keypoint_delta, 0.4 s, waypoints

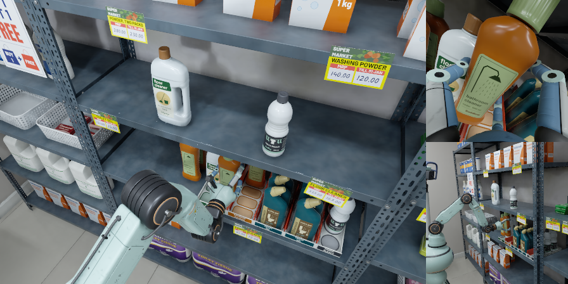R 71 862 742, 38 -1 93, 93 1 -38, 93, tips 0 -56 148, 44 29 147, -46 29 147. Base. Camera 1071, 0 69 72, 100 0 0

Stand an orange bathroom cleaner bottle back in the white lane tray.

R562510495517500493479500509t500532496i487479497m513483498
